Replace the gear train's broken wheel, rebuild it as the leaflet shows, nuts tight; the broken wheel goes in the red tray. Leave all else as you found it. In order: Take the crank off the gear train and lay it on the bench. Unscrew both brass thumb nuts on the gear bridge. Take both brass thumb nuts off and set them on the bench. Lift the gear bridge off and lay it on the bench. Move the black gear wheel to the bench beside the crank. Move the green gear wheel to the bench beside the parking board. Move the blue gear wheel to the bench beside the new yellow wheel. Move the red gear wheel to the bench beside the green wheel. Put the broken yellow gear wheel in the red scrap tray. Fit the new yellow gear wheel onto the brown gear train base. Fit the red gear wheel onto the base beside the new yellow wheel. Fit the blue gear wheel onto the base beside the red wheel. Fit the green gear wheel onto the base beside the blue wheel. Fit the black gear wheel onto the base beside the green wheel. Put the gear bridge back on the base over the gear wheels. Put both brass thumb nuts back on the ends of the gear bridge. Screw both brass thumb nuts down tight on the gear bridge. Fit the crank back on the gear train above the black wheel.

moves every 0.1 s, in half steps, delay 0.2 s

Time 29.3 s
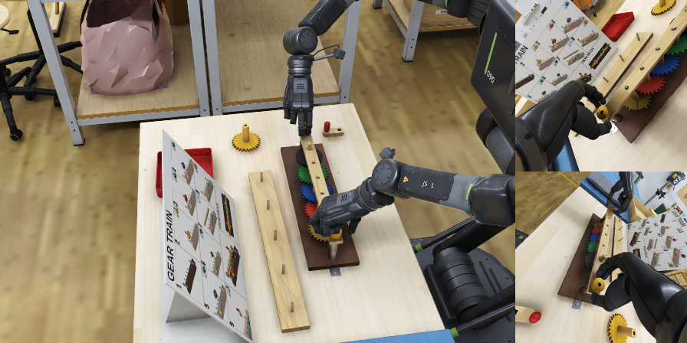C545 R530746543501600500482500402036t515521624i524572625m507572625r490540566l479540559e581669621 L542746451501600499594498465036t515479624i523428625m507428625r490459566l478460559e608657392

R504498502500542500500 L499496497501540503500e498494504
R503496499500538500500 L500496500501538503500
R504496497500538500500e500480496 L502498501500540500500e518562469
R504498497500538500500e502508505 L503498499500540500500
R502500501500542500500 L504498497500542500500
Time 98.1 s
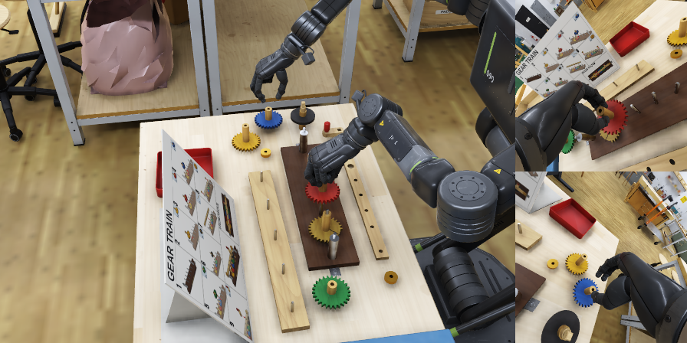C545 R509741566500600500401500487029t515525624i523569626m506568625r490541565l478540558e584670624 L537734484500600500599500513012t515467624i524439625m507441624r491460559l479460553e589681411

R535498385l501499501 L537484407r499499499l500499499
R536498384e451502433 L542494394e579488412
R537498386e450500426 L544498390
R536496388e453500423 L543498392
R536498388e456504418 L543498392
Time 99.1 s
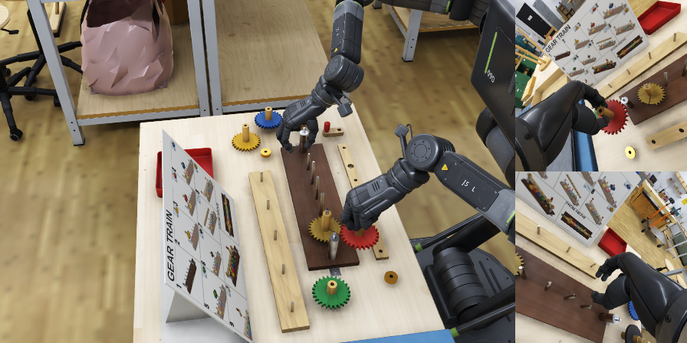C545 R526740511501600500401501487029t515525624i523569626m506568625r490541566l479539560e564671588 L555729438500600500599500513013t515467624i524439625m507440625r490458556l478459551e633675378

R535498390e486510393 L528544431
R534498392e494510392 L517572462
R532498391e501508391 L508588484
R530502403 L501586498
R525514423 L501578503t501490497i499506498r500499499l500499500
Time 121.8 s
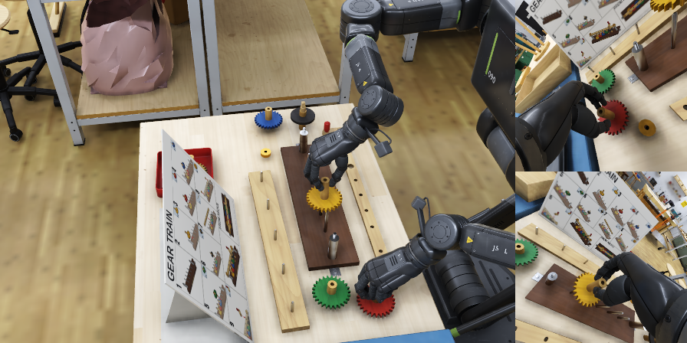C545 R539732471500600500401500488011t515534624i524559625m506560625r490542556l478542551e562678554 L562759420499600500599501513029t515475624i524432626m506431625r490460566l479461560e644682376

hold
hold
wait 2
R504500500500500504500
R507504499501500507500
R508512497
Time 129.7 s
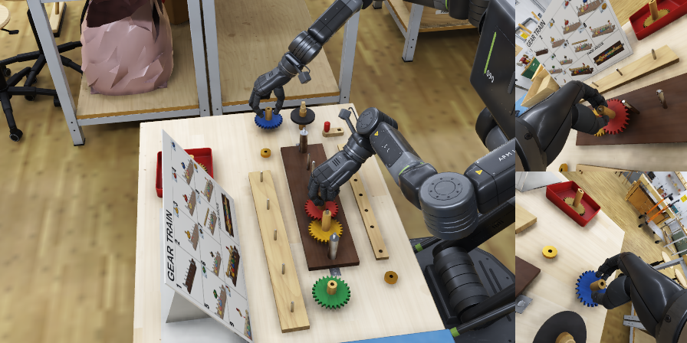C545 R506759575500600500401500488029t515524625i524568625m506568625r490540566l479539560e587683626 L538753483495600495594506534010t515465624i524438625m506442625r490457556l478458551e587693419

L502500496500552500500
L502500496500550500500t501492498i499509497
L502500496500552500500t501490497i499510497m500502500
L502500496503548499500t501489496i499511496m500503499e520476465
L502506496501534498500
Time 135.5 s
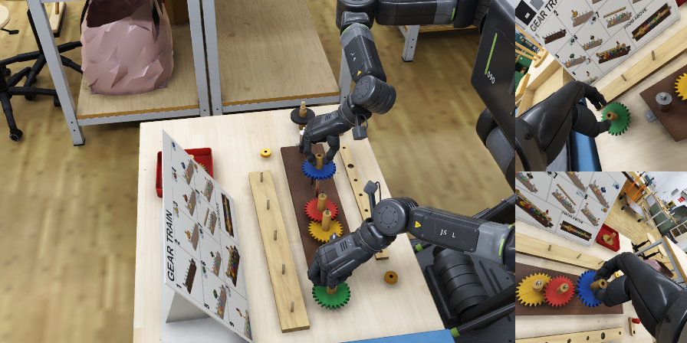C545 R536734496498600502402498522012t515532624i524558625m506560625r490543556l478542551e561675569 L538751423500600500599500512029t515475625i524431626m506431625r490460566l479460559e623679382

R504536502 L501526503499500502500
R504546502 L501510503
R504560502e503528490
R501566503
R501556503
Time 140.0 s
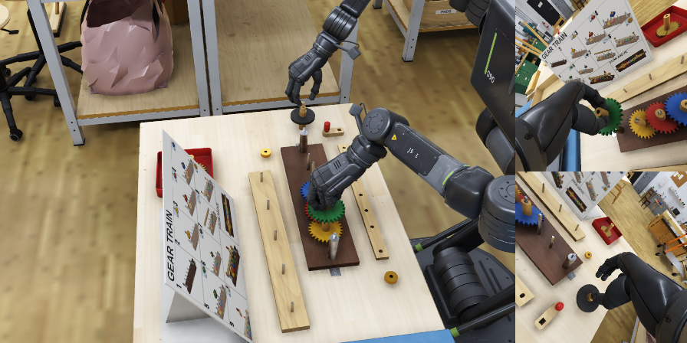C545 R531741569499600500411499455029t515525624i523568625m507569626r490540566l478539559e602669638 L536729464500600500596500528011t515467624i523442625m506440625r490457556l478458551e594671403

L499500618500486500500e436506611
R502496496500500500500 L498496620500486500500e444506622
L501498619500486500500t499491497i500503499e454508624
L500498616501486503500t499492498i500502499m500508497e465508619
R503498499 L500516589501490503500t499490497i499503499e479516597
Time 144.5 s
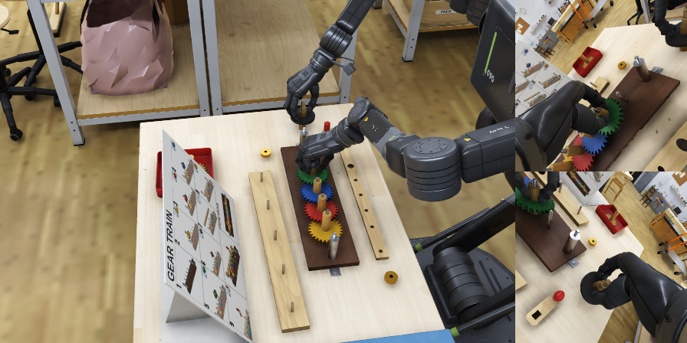C545 R531757571500600500411500455029t515525624i523569625m507569626r490540566l478539559e599673636 L535755511494600499597506478011t515467624i523442625m506440626r489457556l478458551e579681433

hold
R503498499500498500500t500506500i500495500m500494500 Lt499494498i500502499m500505497
Rt500511500i500489500 L502500496500498500500t500499500i499500500m500501500
Rt500505500m500494500 Lt500501500i500499500m500499500
R501498498i500494500m500494500 L502496496500500500500t500502500i500498500m500499500
Rt500502499i500500499m500498499 L502482496502500496500t500503500i500498500m500498500e498482499
Rt501509497i500499499m500497498r500500498l501500499 L502462496501500494500t500503500i500498500m500498500
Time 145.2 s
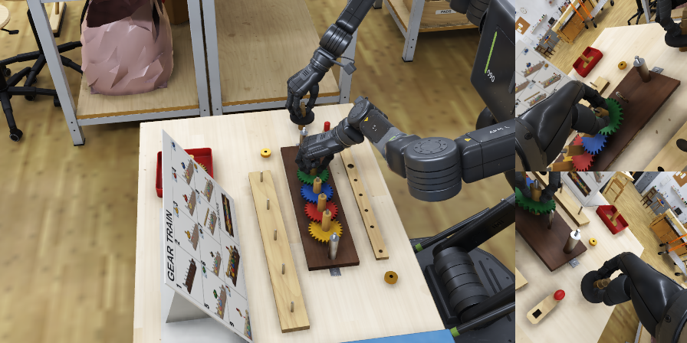C545 R531757572500600500411500454015t515531625i524559626m507562626r490540566l478539559e599673636 L535755511494600499597506478014t516468624i524440625m506438626r489457556l478458551e579681433

Rt502515495i499496498m499496497r500500497l501500497 L501446498502500492500t500508500i500490499m500491499r500502504l500501501
R503494499t501512497i499496499 L502442496502500492500t499511500i500485499m500489499r500501503l501502505
R503478499t500507498m500496498r500500497l501500497 L513444482501496494500t499508501i500488500r500502507l500501504
R502460496r500500497l501500498 L528452462499492497500t500504500i500495500r500500504l500501503
R502442496t500507498l500500498 L546468436500488500500t500501500r500500504l500500502e521474444
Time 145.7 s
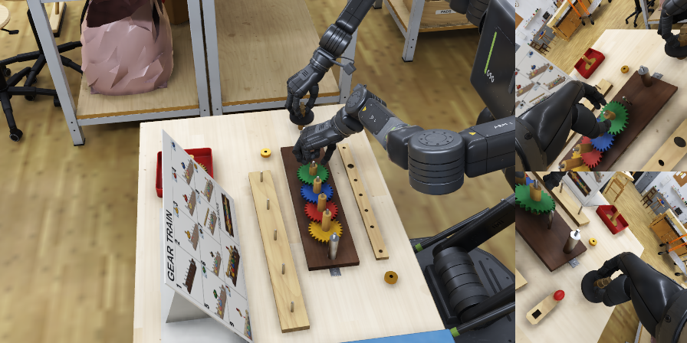C545 R531756572500600500411500454012t516534624i523560625m506562625r490540563l479539556e599673636 L535745510500600501598500479037t515479624i524426625m506427625r490458560l478460555e579674430

R502434496r500500497l500500498 L559486418500484500500i500501500r500500502e529482434
R503436499t500508498l500500498 L566496408500482500500t500501500r500500502l501500502e537488422
R501440498r500501497l500501498 L568498409500480500500r500500502
R502428496500502500500t500509498m500495499l500501498 L566500408500480500500l500500502
R502416487500506500500t500509497 L566500408498480499500r500501501l500500502
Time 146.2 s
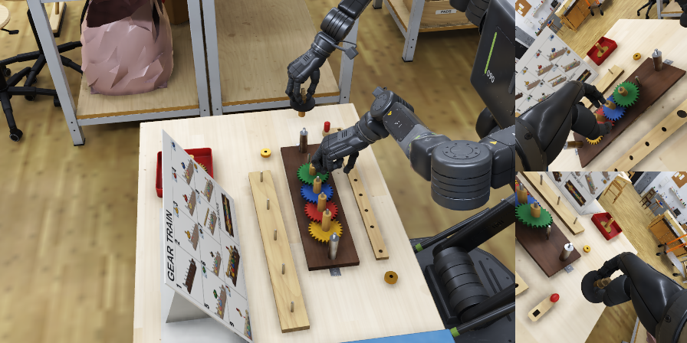C545 R531742571500600500411500454012t515534624i523559625m506562625r491540559l479540553e603669639 L549740491499600501600501492039t515480624i524426625m506426625r490459564l478460558e587670413

R502424456501518498500i499496498r499501499l500501499e477470484 L567500406498480499500e556498427
R503450419501532498500i499495498r499501499l500501499e436466462 L566502408500482500500r500501501e563496428
R503474392502544501500t501510497m499494497e406468433 L561514414500482500500
R503490381502550501500t501511496r500501499l500501499e392478413 L554532424499484497500
R503496378500550500500t501511497e389480396 L536558451499490497500
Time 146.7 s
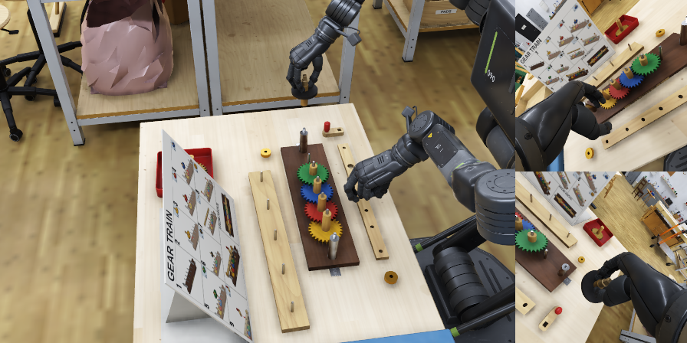C545 R532728559500600500404500472012t515534624i523559624m506562625r490541557l478541551e594663632 L565741470499600501600501508039t515480624i524426625m506426625r490460566l478460559e602671396

R502498380500550500500r500502499e392484377 L516576477
R501502382500550500500i499495498e401488363 L505580494
R502508389499548502500 L502568501
R503526419499534502500 L502538501
R505542453500520500500 L502514501
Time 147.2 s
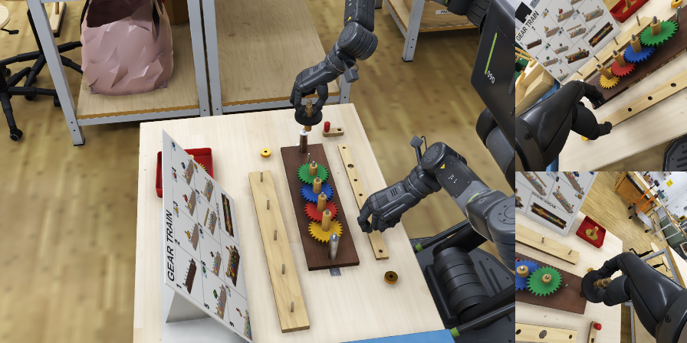C545 R532728530500600500401500513011t515534624i523559624m506562625r490543556l478542551e570660603 L569758463500600500599500513039t515480624i524426625m506426625r490460566l478460560e605680393

R504534484
R503514499
R501500503499500502500
hold
L502498501
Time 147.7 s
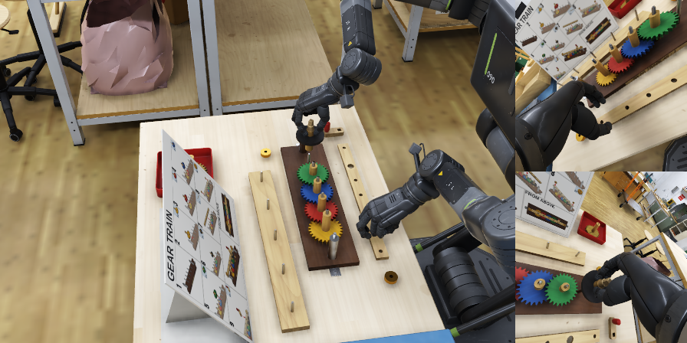C545 R533734523500600500402500522011t515534624i523559624m506562625r490543556l478542551e566664594 L569760463500600500599500513039t515480624i524426625m506426625r490460566l478460560e605682393

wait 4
R501498503
R500498504t500511496 L501498503
hold
L501498503
hold
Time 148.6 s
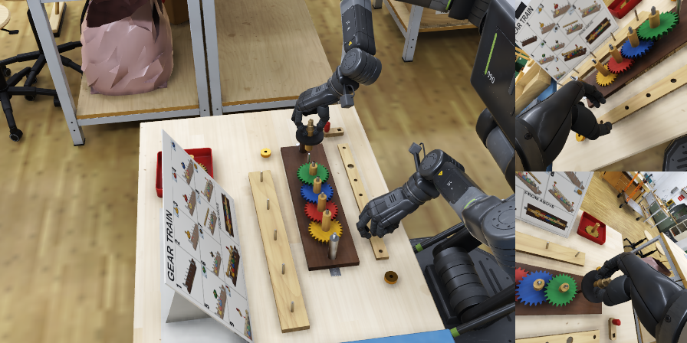C545 R532734524500600500402500522011t514534624i523559624m506562625r490543556l478542551e566664594 L569760463500600500599500513039t515480624i524426625m506426625r490460566l478460560e605682394

hold
R503504499
R504508497503500499500
R504514496
R505514494
R504516496
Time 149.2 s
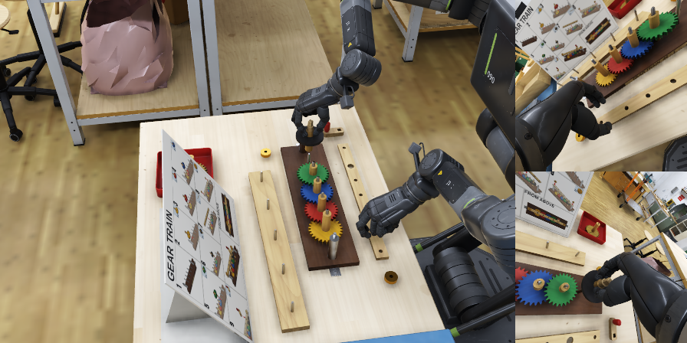C545 R532736523500600501402500522011t514534623i523559624m506562625r490543556l478542551e566665593 L569760463500600500599500513039t515480624i524426625m506426625r490460566l478460560e605682394

R503520499e497504492
R502526501e497510492
R501532503e497516492
R502544501
R502550501
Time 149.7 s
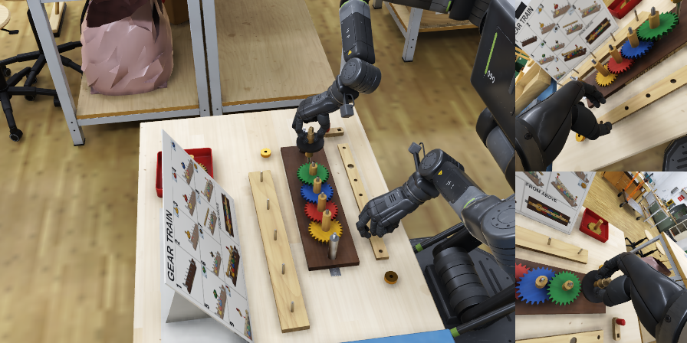C545 R533741522500600501402500522011t514534623i523559624m506562625r490543556l478542551e565667591 L569760463500600500599500513039t515480624i524426625m506426625r490460566l478460560e605682394

R502544501
R502530501500498500500
R503514499500482500500
R504504500500464500500e508490529 L502498501
R504500502499450502500t501508498m501495499
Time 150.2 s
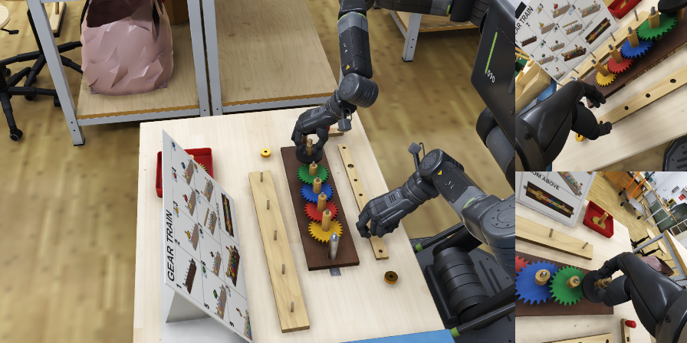C545 R533751523501600501402500521011t514534623i523559624m506562625r490543556l478542551e565673591 L569760464500600500599500513039t515480624i524426625m506426625r490460566l478460560e605682394

R504500502499448502500t501506499i500496499m501496499
R502498501500450500500
R502498501498450499500i500497499e516484535
R502498501498448499500t502507498
R504498502498452499500
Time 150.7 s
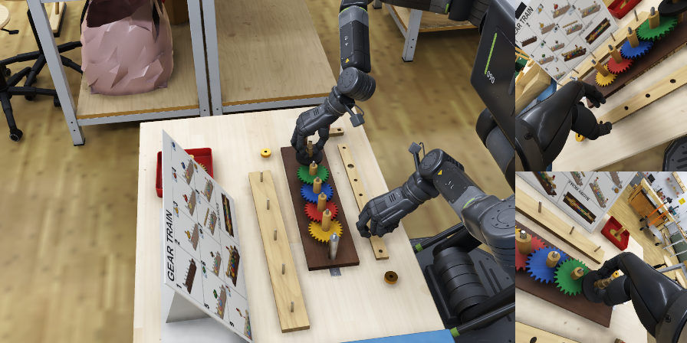C545 R533752523500600502402500481012t513533624i524558624m507563625r490543556l478542551e568670600 L569760464500600500599500513039t515480624i524426625m506426625r490460566l478460560e605682394

R502504501500468500500
R502508501
R503508499
hold
hold
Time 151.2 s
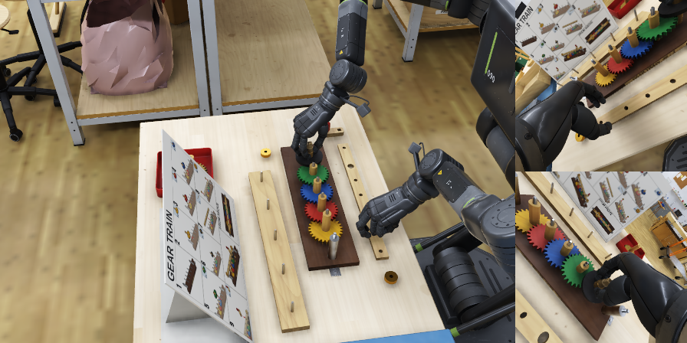C545 R533753523500600501411500454012t514534624i524558624m507563625r490543556l478542551e570669604 L569760464500600500599500513039t515480624i524426625m506426625r490460566l478460560e605682394

R503500499500500500500t501504499i499499500m500498499
Rt500499500i500499500m500499500
Ri500501500m500501500
R502496501t500498500i500502500m500502500
R502474501t500498500i500503500m500503500
R502446501498500499500t500497500i500503500m500503500e506464505
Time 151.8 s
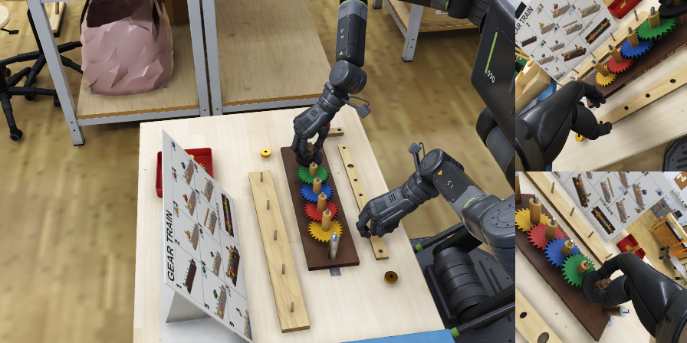C545 R533753523500600501411500454015t513532624i524559624m506564625r490543556l478542551e570669604 L569760464500600500599500513039t515480624i524426625m506426625r490460566l478460560e605682394

R502430501t501491500i500510501m500508500r500498504l500499503e510452512
R502432505498504499500t501490500i500511501m500508500r500499503e511454510
R496446521500520500500t502492500i500510501r500498507l501498506
R490458538500538500500r500500504l500499503
R488480550500550500500r500500504l500500503
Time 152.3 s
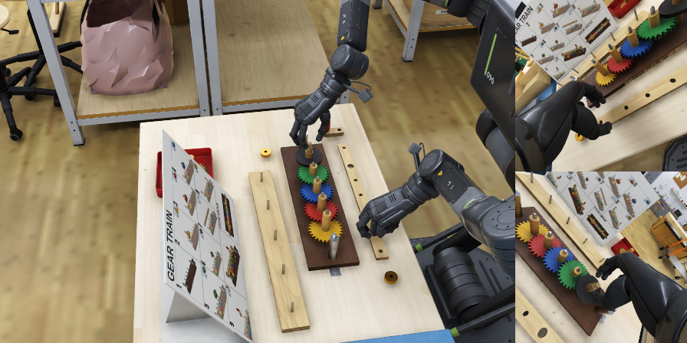C545 R533739524500600500409500458035t514522624i524571625m507573625r490542560l478541554e572660606 L569760463500600500599500513039t515480624i524426625m506426625r490460566l478460560e605682394

R488490550500550500500i500501500r500500502l500500502
R493498532500532500500r500500502
R497498514
R501498503502502501500r500499501l501500501
Rr500499501
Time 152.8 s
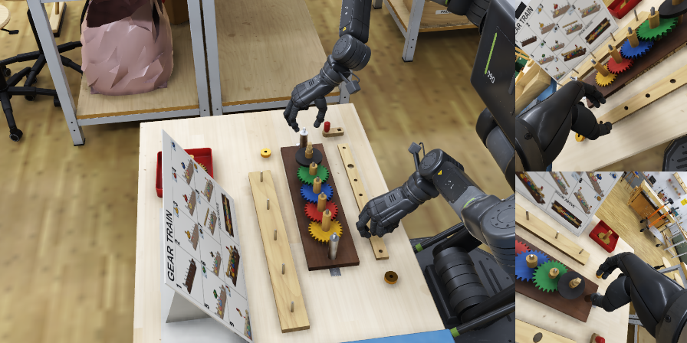C545 R530737533500600500401500488038t515520624i524573625m507574625r490541564l478540558e573660609 L569760464500600500599500513039t515480624i524426625m506426625r490460566l478460560e605682394

hold
Rr500500501l500499501
Rr500500501
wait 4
R503498499
hold
hold
hold
R531500504e505496507
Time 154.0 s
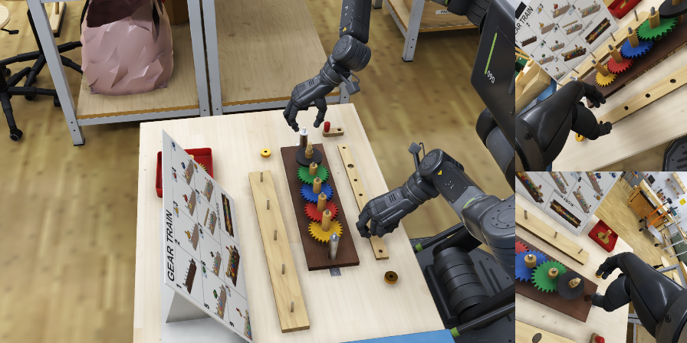C545 R530737533500600501401500488038t515520624i524573625m507574625r490540566l478539559e573660608 L569760464500600500599500513039t515480624i524426625m506426625r490460566l478460560e605682394

R563502509e511500519
R596504514e516502526
R610508517e514510525
R614522519e511518519
R602538515498500499500e504532513
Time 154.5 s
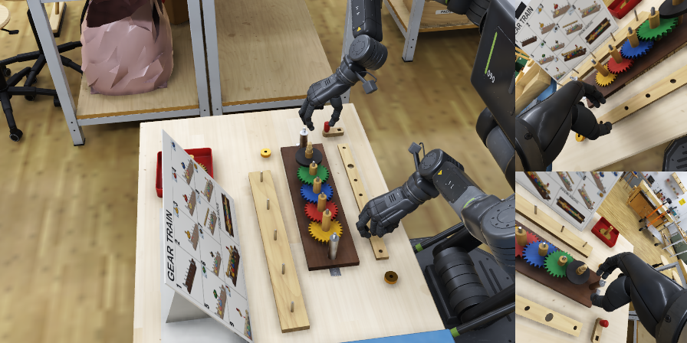C545 R546738535499600500401499488038t515520624i524573625m507574625r490540566l478539559e576660612 L569760464500600500599500513039t515480624i524426625m506426625r490460566l478460560e605682394

R567562509e495550497
R531584504e487558489
R511588501
R502574501
R502544501e501542498
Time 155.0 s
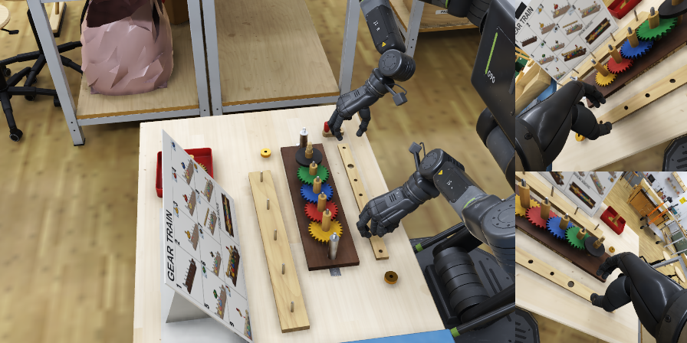C545 R560754538500600500401500488038t515520624i524573625m507574625r490540566l478539559e574672612 L569760464500600500599500513039t515480624i524426625m506426625r490460566l478460560e605682394

R502518501
hold
hold
hold
R500510500 L501514503
R500522500 L502528505
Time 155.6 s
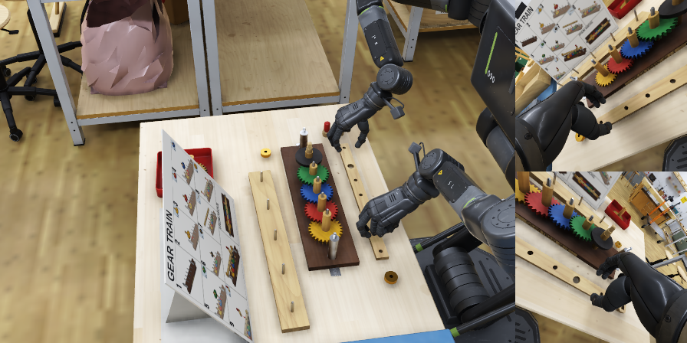C545 R560760538500600500401500488038t515520624i524573625m507574625r490540566l478539559e575677612 L569760464500600500599500513039t515480624i524426625m506426625r490460566l478460560e605682394

R503532499 L504536504
R503530499 L503530504
R503532499 L502528501
R502528501 L502526501
R502518501 L501516498
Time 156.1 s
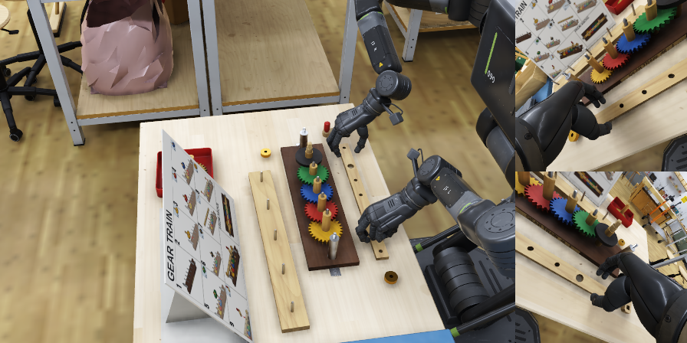C545 R560766538500600500401500488038t515520624i524573625m507574625r490540566l478539559e574682611 L570767464500600500599500513039t515480624i524426625m506426625r490460566l478460560e604687395

R502506501502500501500
hold
Lm501500500
hold
Rt500505500i500495500m500495500 Lt500495500i500505500m500505500
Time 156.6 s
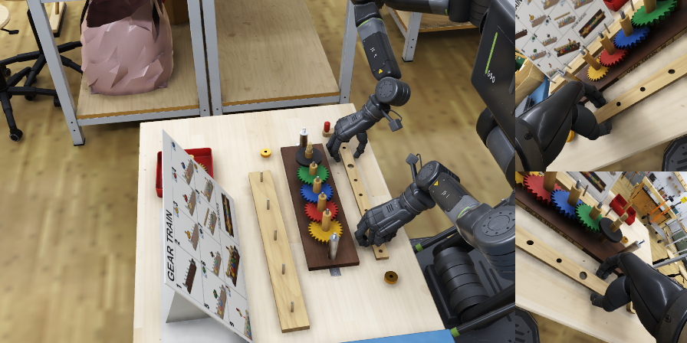C545 R561769538500600500401500488038t515520624i524574625m507574625r490540566l478539559e574684610 L570769464500600500599500513039t515480624i524426625m506426625r490460566l478460560e604688396

Rt500510500i500490500m500490500 Lt500489500i500510500m500511500
Rt500506499i500496499m500497499r500500499 Lt500495500i500501500m500502500
Rt501514497i499493498m499494498r500500497l501500498 Lt501485497i499504499m500505498r500500497l501500498
Rt502520494i499492497m499491496 Lt502478494i499508498m499508497
Ri499491498r500500497l501501497 Lt502478494i499510498m499510497r500500497l501500497
Ri499490498r500500497 Lr500500497
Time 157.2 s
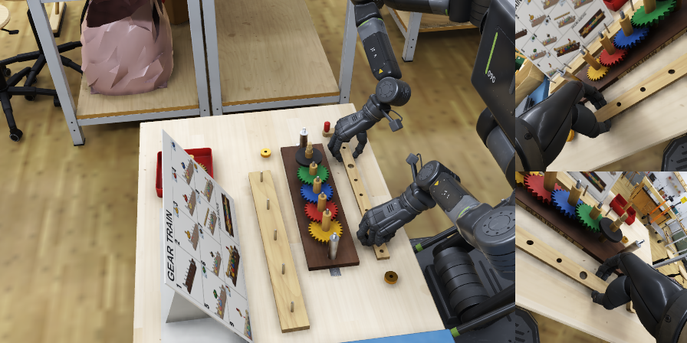C545 R561769538500600500401500488026t515527624i524568625m506568625r490540564l479539558e574684610 L570769464500600500599500513027t515473624i523431625m506432625r490460565l479460559e604688396

Rm500490497l501500498 Li499509498m500510497l501500498
R500488500r500500497l500500498 L500490500r500500497l501500498e495490502
R500468500l500500498 L500470500r500500497l500500498e496478498
R500442500 L500444500e500462491
R503424499r500501497l500501498 L502424501r500499497l500500498
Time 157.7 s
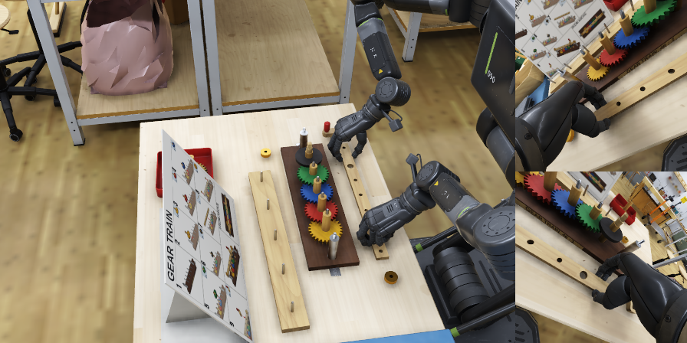C545 R561768538500600500401500488025t515527624i524567625m506567625r490540560l479540555e574683610 L570768464500600500599500513025t515473624i523433625m506433625r490460561l479460555e604686396

R503424499 L503422499
R502432501 L502430501r500499498l500499498
R500430500r499501498l500501498 L500430500
R496416498 L497416501e506448492
R473416496 L472416497r500499499l500499499e506440492
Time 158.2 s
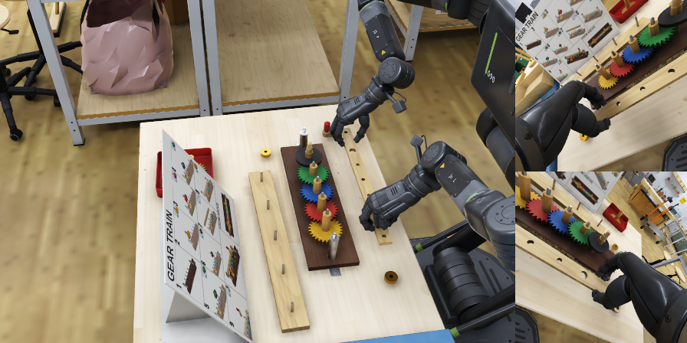C545 R561752538500600500401500488025t515527624i524567625m506567625r490541557l479541552e576673614 L570752464500600500599500513025t515473624i523433625m506433625r490459557l478460552e606677393

R435438492 L435436492e500452500
R400464486e493466487 L400464486e494472508
R381486483e485480477 L383486484r500498499e483484516
R387498484e483490476 L389498485
R414512488e483508476 L414512488
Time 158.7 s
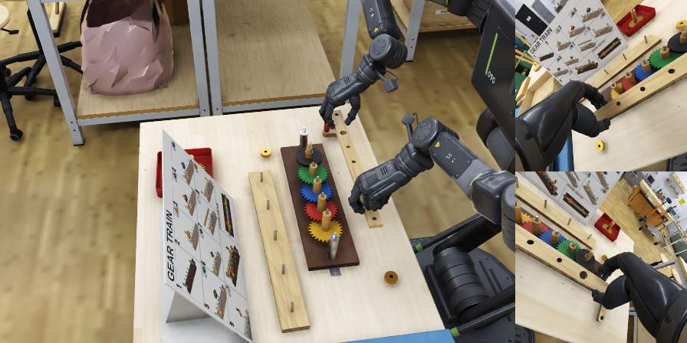C545 R544737535500600500401500488025t515527624i524567625m506567625r490542556l478542551e576663613 L553737462500600500599500513025t515473624i523433625m506433625r490458556l478458551e605667393

R447514494e487510482 L447514494
hold
R498502499
R503494499 L503494499
hold
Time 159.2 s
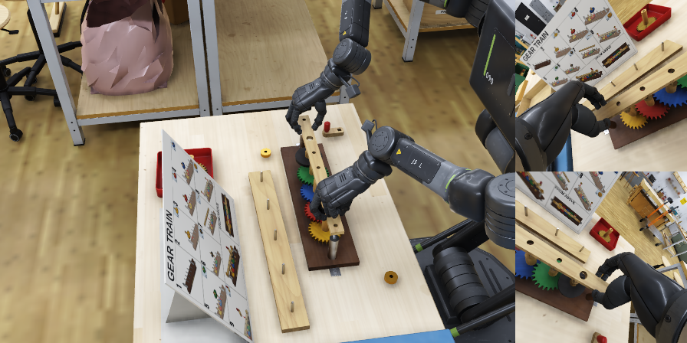C545 R531740533500600501401500488025t515527624i524567625m506567625r490542556l478542551e573664610 L540740460501600500599499513025t515473624i523433625m506433625r490457556l478458551e602668396

L500500500
hold
hold
hold
R504508502e499498497 L504506502e498500504
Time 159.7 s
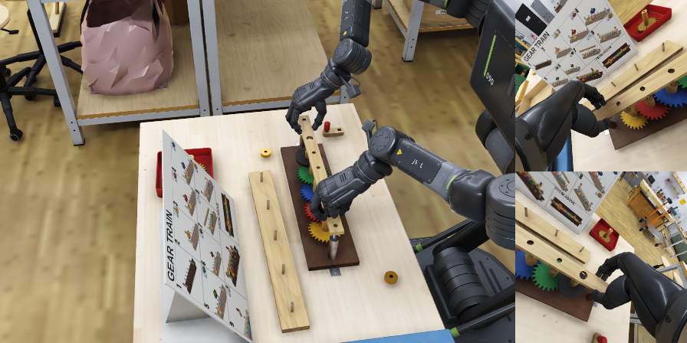C545 R531740533500600500401500488025t515527624i524567625m506567625r490542556l478542551e573664609 L540740460500600500599500513025t515473624i523433625m506433625r490457556l478458551e602669396

R504516502 L503516504e494502508
R504522502 L501522503
R504524502 L502524501
R502518501 L502516501
R503514499 L502514501
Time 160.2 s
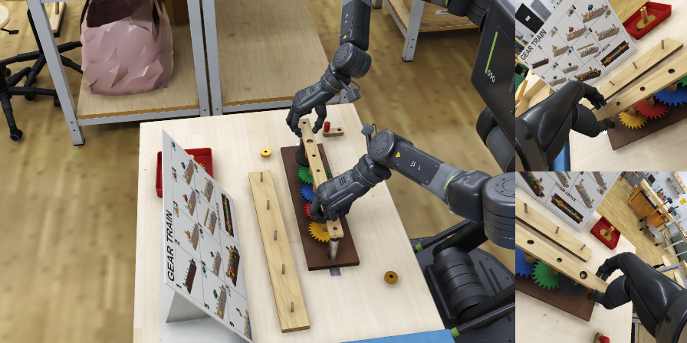C545 R531744534500600500401500488025t515527624i524567625m506567625r490542556l478542551e573666609 L540744460500600500599500513025t515473624i523433625m506433625r490457556l478458551e601670397

R503508499
hold
hold
R502504501 L502504501
R502510501 L502510501
R502514501 L502514501
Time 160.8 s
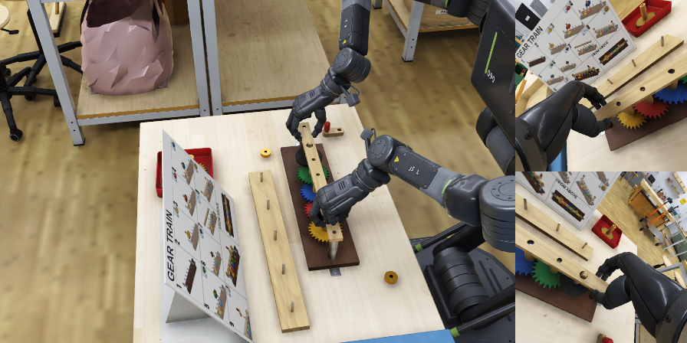C545 R531746534500600500401500488025t515527624i524567625m506567625r490542556l478542551e572668609 L540746460500600500599500513025t515473624i523433625m506433625r490457556l478458551e600671397

R501512498 L503512499
R501506498 L503506499
hold
R502498501 L502500501
hold
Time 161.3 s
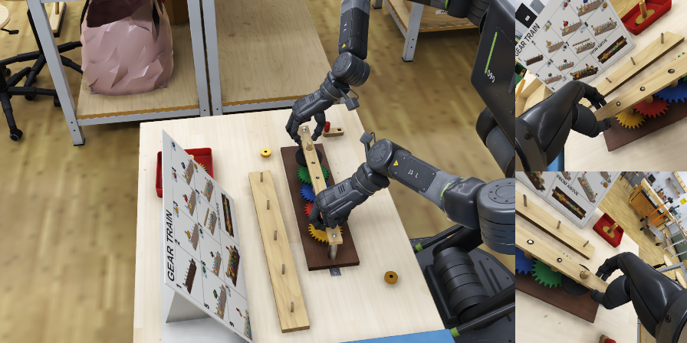C545 R531749534500600500401500488025t515527624i524567625m506567625r490542556l478542551e572669608 L540749460500600500599500513025t515473624i523433625m506433625r490457556l478458551e600673397

hold
Rt500510498i499496499m500496499r500501500 Lt501490498i500505499m500505498
Rt499500500i500499500m500499500r500500499 Lt500501500i500501500m500501500
Rt500499500i500501500m500501500r500499500 Li500499500m500499500
Rt500499500i500502500m500502500r500499500 L502496501t500501500i500498500m500498500
R502490501t500499500i500502500m500502500 L502478501t500501500i500497500m500497500
R502478501t500498500i500503500m500503500r500501500 L506456496500504500500t500502500i500497500m500497500
R502466501t500496500i500503500m500503500 L525452481500522500500t500505500i500496500m500496500r500502504l501502502
R499464502500496500500i500503500m500503500r500499502l500499501 L552464463500544500500l501503503e575470439
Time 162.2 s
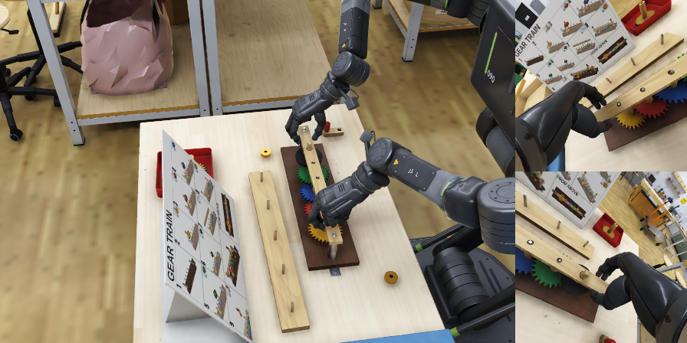C545 R531747534500600500401500488030t515525624i524570625m506570625r490541556l478542551e572669608 L540745460500600500599500512031t515476624i524430625m507429625r490457556l478458551e601671396

R479468507501470498500t500497500r500499503l500498505e514472521 L576480446500566500500r500502507l501502505e610476423
R453472514499444497500r500499507l500499504e522466529 L587490438500576500500e628484423
R445482522498438499500i500501500m500501500l501499503e520464523 L574498450500564500500e606490443
R452490521497446501500t500499500l501498503e510478512 L554498464500548500500r500500502l500500502e574486468
R457496519499452502500r500500502l501499503 L539498475501538498500r500500502
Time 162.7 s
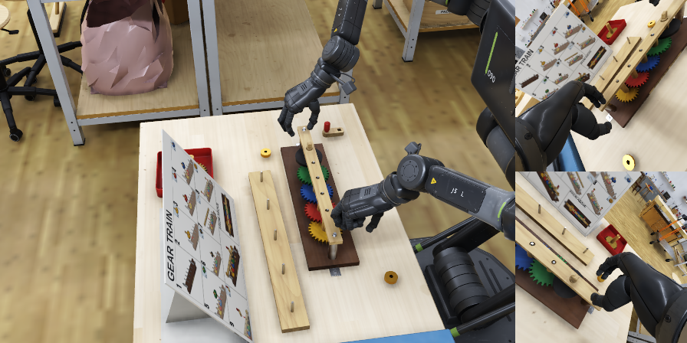C545 R524741536501600501408501460037t515521624i524573625m507573625r490540562l478540555e576662613 L557741449500600500593500464038t515480624i524427625m507427625r490459563l479461556e625666381

R460500518500454500500r500500502l501499502 L535498475501534498500l500500502
R459500515500452500500r500500502l500500502 L538500474500534500500r500500502l500500502
R459502515499452502500r500500502e494534499 L538504472500534500500
R460506513499452502500e494572504 L540510473500534500500
R461514516500452500500l500501501e492590498 L539516475500534500500
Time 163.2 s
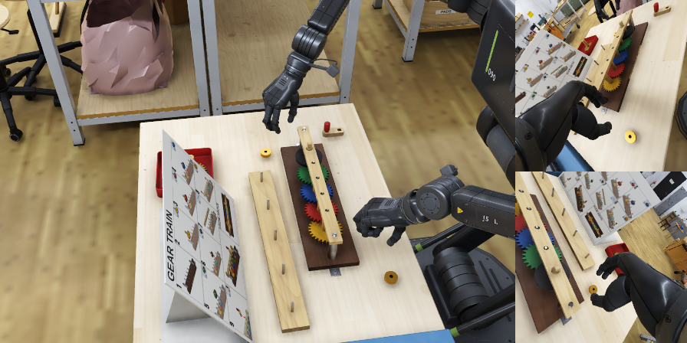C545 R513741539500600501431501428038t515520624i524574625m507574625r490540565l479538559e575661612 L566741442500600500578500438038t515480624i524427625m507427625r490459566l479461559e638665377

R460512518498450499500e491586487 L537514476500534500500
R469534513497460501500e487576476 L530534479500526500500e525526495
R482564509499474502500e490566475 L520564487500516500500e501532498
R494582504501488503500e492554476 L510582494500508500500e483530503
R497580501e496546480 L503578499e473526505
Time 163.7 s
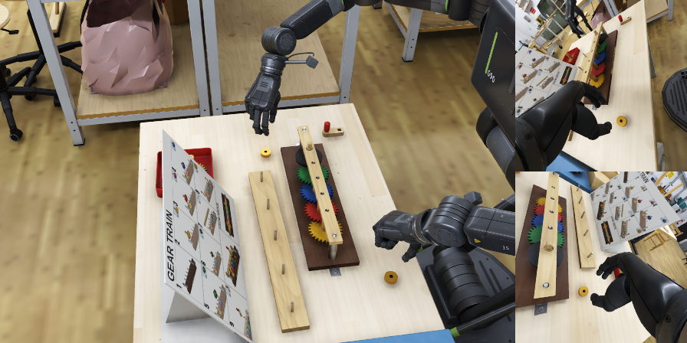C545 R505751543500600500460500408039t515520624i524574625m507574625r490540566l478539560e573681609 L574751437500600500561500421038t515480624i524427625m507427625r490459566l478461559e645671375

R499554502499498502500e498530486 L502552501e481520502
R502526501 L504524502
hold
hold
hold
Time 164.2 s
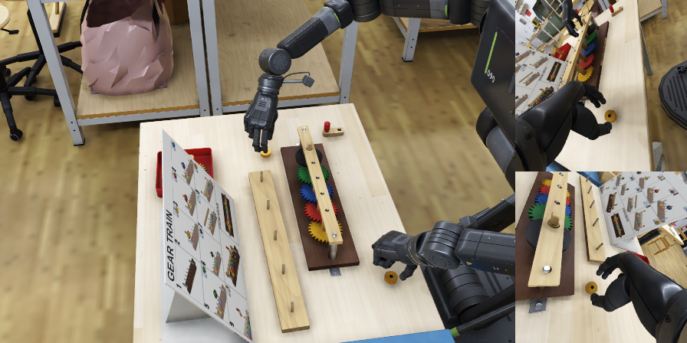C545 R504760543500600500461500408039t515520624i524574625m507574625r490540566l478539560e573688606 L574760437500600500561500420038t515480624i524427625m507427625r490459566l478461559e642675376

hold
hold
R501498503
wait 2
L502500501
R501508503 L499516502
R499520502 L499532502
